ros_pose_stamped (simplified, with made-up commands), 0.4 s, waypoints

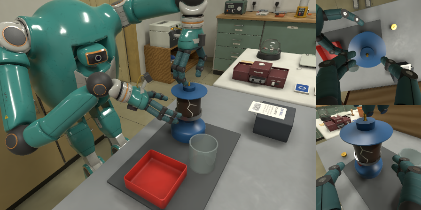R 507 11 133, 50 71 -50, 82 -57 0, 113, tips 0 -66 145, 12 64 147, -12 64 146. L 546 70 232, 0 0 -100, 14 99 0, 57, tips 0 38 146, 12 -36 146, -12 -37 147. Base. Camera 867 -438 500, -58 63 -53, 76 65 -5
right_pose: {position: {x: 0.5074, y: 0.0108, z: 0.1335}, orientation: {x: -0.769, y: -0.400, z: -0.443, w: 0.229}}
right_gripper: {position: 0.1126}
right_thumb: {thumb_x: 0.0000, thumb_y: -0.0658, thumb_z: 0.1454}
right_index: {index_x: 0.0115, index_y: 0.0637, index_z: 0.1466}
right_middle: {middle_x: -0.0115, middle_y: 0.0641, middle_z: 0.1464}
left_pose: {position: {x: 0.5465, y: 0.0696, z: 0.2322}, orientation: {x: -0.068, y: -0.998, z: 0.002, w: 0.000}}
left_gripper: {position: 0.0573}
left_thumb: {thumb_x: 0.0000, thumb_y: 0.0377, thumb_z: 0.1455}
left_index: {index_x: 0.0115, index_y: -0.0363, index_z: 0.1463}
left_middle: {middle_x: -0.0115, middle_y: -0.0369, middle_z: 0.1466}
base: {forward: 0.0000, left: 0.0000, turn_left: 0.000}

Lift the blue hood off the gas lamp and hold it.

right_pose: {position: {x: 0.5071, y: 0.0109, z: 0.1334}, orientation: {x: -0.769, y: -0.400, z: -0.443, w: 0.229}}
right_gripper: {position: 0.1132}
right_thumb: {thumb_x: 0.0000, thumb_y: -0.0657, thumb_z: 0.1455}
right_index: {index_x: 0.0115, index_y: 0.0641, index_z: 0.1465}
right_middle: {middle_x: -0.0115, middle_y: 0.0641, middle_z: 0.1463}
left_pose: {position: {x: 0.5471, y: 0.0674, z: 0.2322}, orientation: {x: -0.068, y: -0.998, z: 0.003, w: -0.002}}
left_gripper: {position: 0.0578}
left_thumb: {thumb_x: 0.0000, thumb_y: 0.0374, thumb_z: 0.1454}
left_index: {index_x: 0.0115, index_y: -0.0366, index_z: 0.1462}
left_middle: {middle_x: -0.0115, middle_y: -0.0364, middle_z: 0.1466}
base: {forward: 0.0000, left: 0.0002, turn_left: 0.000}
